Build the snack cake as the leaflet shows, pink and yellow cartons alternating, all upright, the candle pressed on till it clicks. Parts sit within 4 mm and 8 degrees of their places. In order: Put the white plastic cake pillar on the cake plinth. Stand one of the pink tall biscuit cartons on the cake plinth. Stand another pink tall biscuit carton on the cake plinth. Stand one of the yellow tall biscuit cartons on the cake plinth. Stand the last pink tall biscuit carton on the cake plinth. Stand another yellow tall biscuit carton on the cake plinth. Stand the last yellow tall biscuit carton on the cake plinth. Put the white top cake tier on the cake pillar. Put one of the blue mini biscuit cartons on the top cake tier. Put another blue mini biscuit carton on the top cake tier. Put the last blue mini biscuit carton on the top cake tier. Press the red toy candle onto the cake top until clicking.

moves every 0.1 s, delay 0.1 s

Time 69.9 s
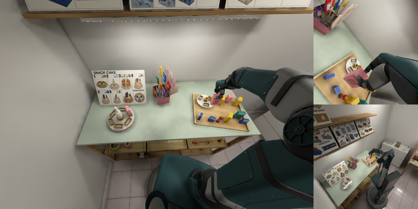C553 R592618357525596491498510599009t515530624i516563625m507545565e556530256 E519554

R446480498497485499500
R446481497497485499500t501506499i500495499
R446481496498485499500
R446481495499484499500
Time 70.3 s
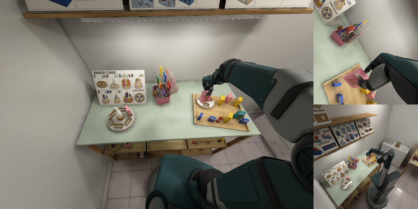C553 R570609356529596493476514596009t515530624i515563625m507545565e552529249 E519554

R446481494499484499500
R445482494500483499500
R445483494501483499500
R444484495501483499500
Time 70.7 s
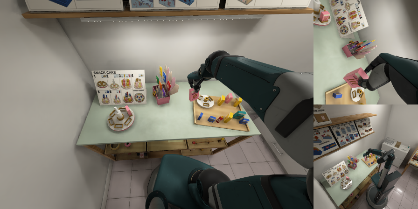C553 R549601353532595501454514588009t515530624i515563625m507545565e552529242 E519554

R444485495502483499500
R443486497503483499500
R443488498504483500500
R443490501505484500500
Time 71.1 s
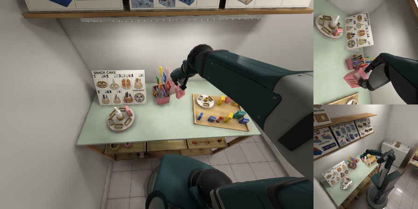C553 R527595353533594513434513574009t515530624i515563625m507545565e553529242 E519554

R443493503506485501500
R443495506507486502500
R443498508507487502500
R444501510508488503500
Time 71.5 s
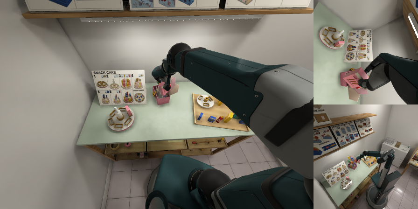C553 R504593356527592528420506559009t515530624i515563625m507545565e551529247 E519554

R444504511508489504500
R445506510507491504500
R445508509506491504500
R445512507505492504500
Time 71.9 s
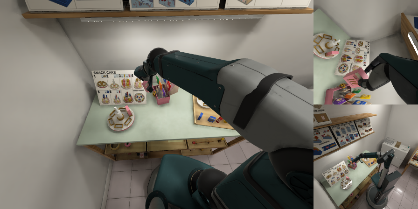C553 R482595361518590540412497547009t515530624i515563625m507545565e546530256 E519554

R446515505504493504500
R447518504503494504500
R449521503502494504500
R450526502500495504500
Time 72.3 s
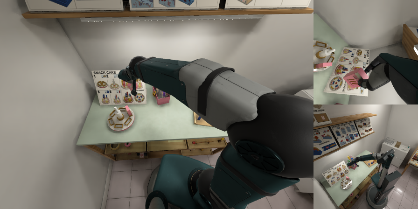C553 R460602363510589545408491539009t515530624i515563625m507545565e536533265 E519554

R452529501498497503500
R455532501497498503500
R457536501496499502500
R460539501494500502500
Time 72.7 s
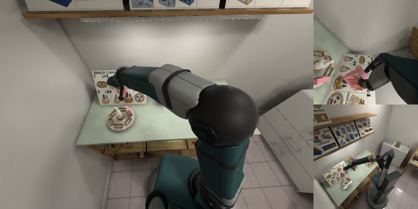C553 R441615364506591541407490536009t515530624i515563625m507545565e524539275 E519554

R463542501493501501500
R465544501493502500500
R467544502492502500500
R467544501492503500500
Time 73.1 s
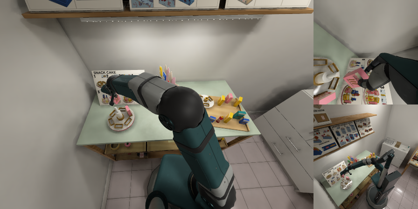C553 R427633364507595530408494539009t515530624i515563625m507545565e511550285 E519554

R468544501493503500500
R469543500493502500500
R473538499494502499500
R484523499
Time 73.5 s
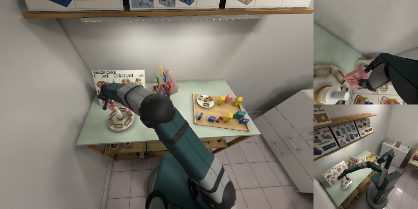C553 R414651364509598519410500543009t515530624i515563625m507545565e499565292 E519554

R494508499
R499500499500500501500
hold
R500501500
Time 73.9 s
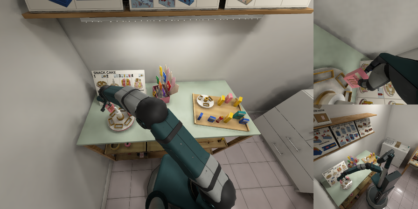C553 R412653364509598518410500543009t515530624i515563625m507545565e498567292 E519554

R498508499
R497513499499501501500
R497511500
hold
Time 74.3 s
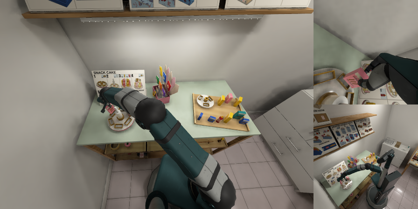C553 R412657364509598517410500544009t515530624i515563625m507545565e497570293 E519554

hold
hold
hold
R500504499
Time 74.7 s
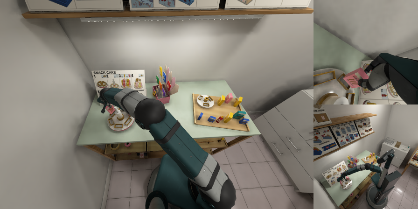C553 R411657364508598517410500544009t515530624i515563625m507545565e497570293 E519554

R500507498500499500500
R500509498
R501509499
R501509499
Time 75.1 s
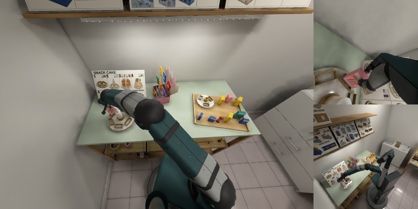C553 R411660363509598518410500543009t515530624i515563625m507545565e496571293 E519554

R501509500
R500509500501500500500
R501509501
R501508502
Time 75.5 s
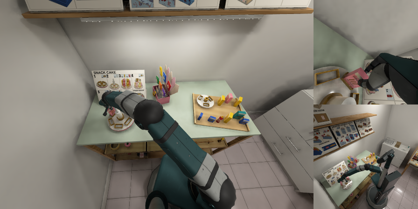C553 R412664364508598518410500543009t515530624i515563625m507545565e495572294 E519554

R502507503
hold
R501501500
hold
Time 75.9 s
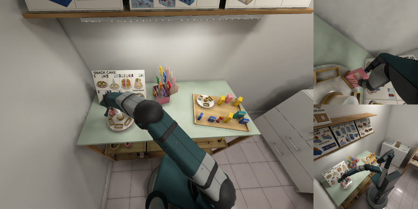C553 R412666364508598518410500543009t515530624i515563625m507545565e495574295 E519554

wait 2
Rt500503499i500497499
R500500500t501500500i500499500
R500499500t500498500i500502500
R500497500t500496500i500504500
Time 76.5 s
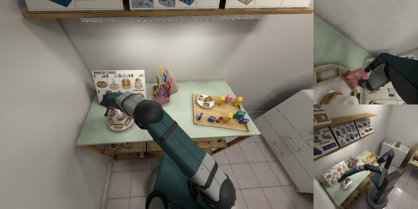C553 R412666364508598518410500543011t515529625i515564626m507545565e495573295 E519554

R500488500t500490500i500511500m500500502
R501476500t500484500i500516500m500501504
R505462504t500487500i500512500m500499506
R509453508500502500500t500493500m500499506
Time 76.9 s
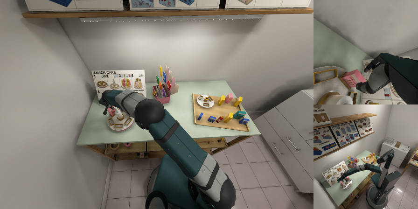C553 R413657365509598519410500543032t515515625i515579626m507545569e497569293 E519554

R512449510500503500500m500499505
R513448510500503500500
R514448511500503500500
R515449512500503500500
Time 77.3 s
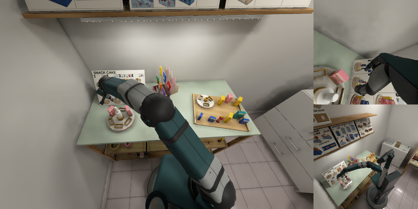C553 R418635369509598518412499547035t515513625i515581626m507544574e503560291 E519554

R517451513500503500500
R520453515499504500500
R526458518499506500500
R532463522499507500500
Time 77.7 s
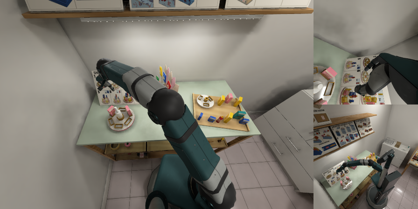C553 R426615375510598517415499553035t515513625i515581626m507544574e509555291 E519554

R538470524500507500500
R541474525500508500500
R544479525499508500500
R546481525499509500500
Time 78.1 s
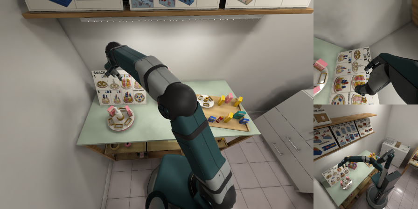C553 R443603385511598515422499562035t515513625i515581626m507544574e516552292 E519554

R548484523500509500500
R549486522500509500500
R550488521500509500500
R551490520499509500500
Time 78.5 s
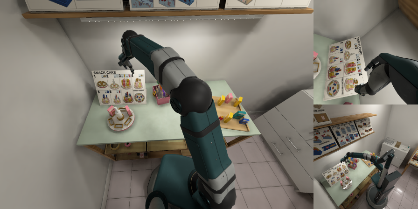C553 R463597394513598513431499572035t515513625i515581626m507544574e524548293 E519554

R552491518499510500500
R553492516500510500500
R554493514500509500500
R554494512500510500500
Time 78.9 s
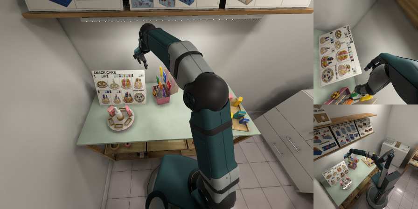C553 R485594401514598511442499581035t515513625i515581626m507544574e532545292 E519554

R554495511500510500500
R555496510500510500500
R556496507500510500500
R556498504499510500500
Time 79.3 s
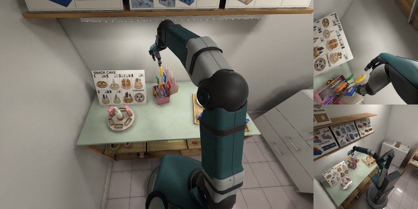C553 R508592405514599508454499589035t515513625i515581626m507544574e540542291 E519554

R556498503499510500500
R556499502500510500500
R556498499500510500500
R556499496500510500500
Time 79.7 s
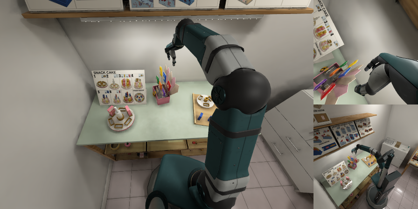C553 R531591405514599506468499595035t515513625i515581626m507544574e547540288 E519554

R556500495500511500500
R556500494500511501500
R555501491499511500500
R555502489499510500500
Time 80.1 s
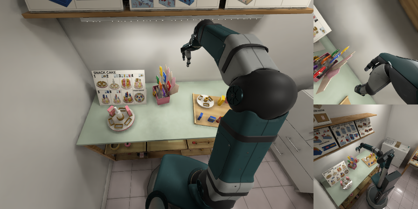C553 R553592402514599503484499599035t515513625i515581626m507544574e553538284 E519554

R555502487500510500500
R555502485500511500500
R554504482500511501500
R553505481500511500500
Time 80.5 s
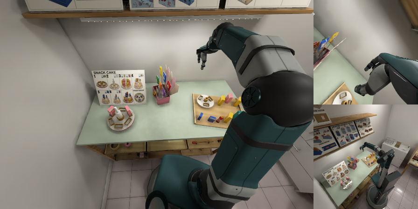C553 R576593396513599501500499600035t515513625i515581626m507544574e558536279 E519554

R552506479500511500500
R551506477500511500500
R550508475499511500500
R548510474499511500500
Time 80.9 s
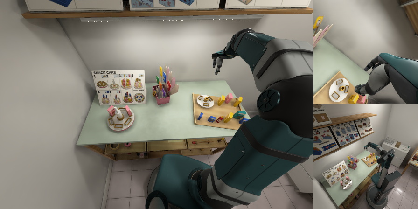C553 R596596386512599499516499599035t515513625i515581626m507544574e561534274 E519554

R547513472500511500500
R546515470500511500500
R544518469500511500500
R541521469500511500500
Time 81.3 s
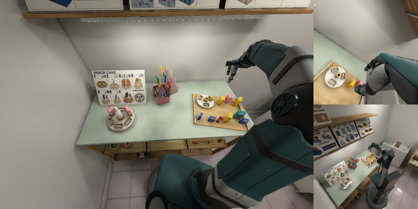C553 R615602374511599497532499595035t515513625i515581626m507544574e564533270 E519554

R538526469500510500500
R534531470500509500500
R529538473500508500500
R523539477499506500500
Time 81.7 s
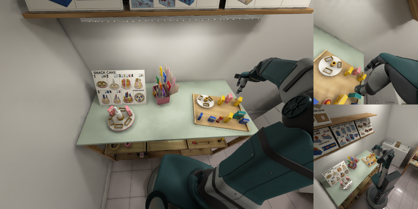C553 R628616362510599496544499590035t515513625i515581626m507544574e567533268 E519554

R513526486499504500500
hold
hold
hold
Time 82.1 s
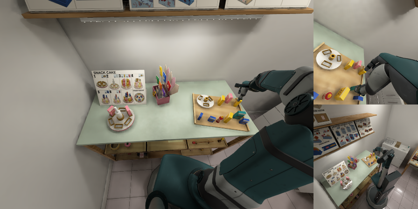C553 R631622358509599495547500588035t515513625i515581626m507544574e569534269 E519554

hold
R501500500
R501500500
hold
R501500501
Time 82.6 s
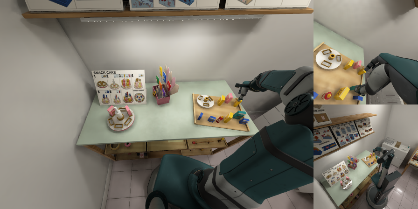C553 R632622358509599495547500588035t515513625i515581626m507544574e569534269 E519554

hold
R500500500
hold
R502511497
R505531493500502500500
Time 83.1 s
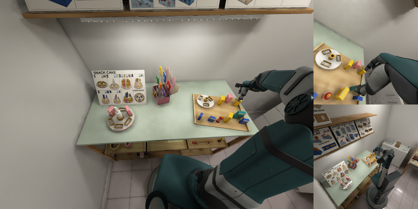C553 R632623358510599495547500588035t515513625i515581626m507544574e569534269 E519554

R508547490500503500500
R509552489501503500500
R509550489501503500500
R508547490500503500500
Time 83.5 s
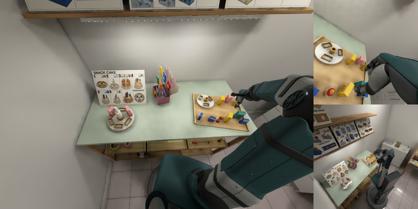C553 R635642354509599495551500586035t515513625i515581626m507544574e576538275 E519554

R507541492500502500500
R505531495500502500500
R502518497
R500507498
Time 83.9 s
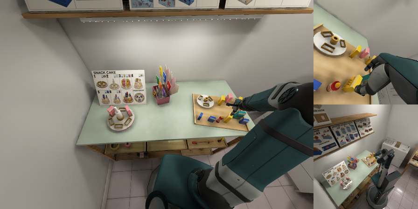C553 R637658352508600495554500584035t515513625i515581626m507544574e581542281 E519554

hold
hold
hold
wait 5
R505505499500501500500t500494500i500506500
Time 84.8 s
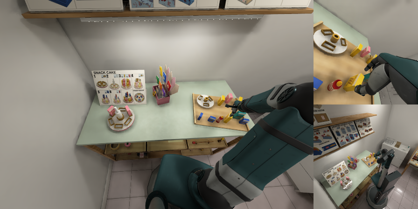C553 R638659351509599495554500584035t515513625i515581626m507544574e582542281 E519554

R509512499500502500500
R510519499
R508522499500501500500
R504519499
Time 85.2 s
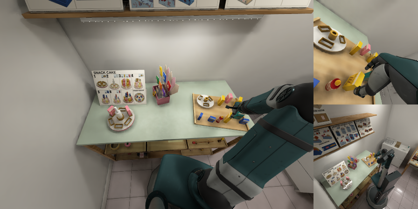C553 R641665351508599494555500583043t515507625i515586626m507544574e586546284 E519554

R502514500
R500508500
hold
hold
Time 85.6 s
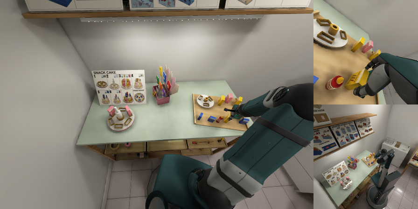C553 R641670351508599494556500583043t515507625i515586626m507544574e588548286 E519554

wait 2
Rt500504500i500496500
hold
Rt500504500i500496500
Rt500503500i500496500
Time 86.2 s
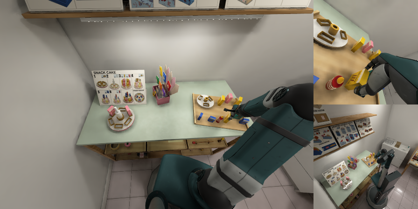C553 R641670351508599495556500583036t515511625i515581626m507544574e588548286 E519554

Rt500503500i500496500
Rt500503500i500495500
Rt500503500i500495500
Rt500504500i500499500
Rt500501500i500498500
Rm500500499
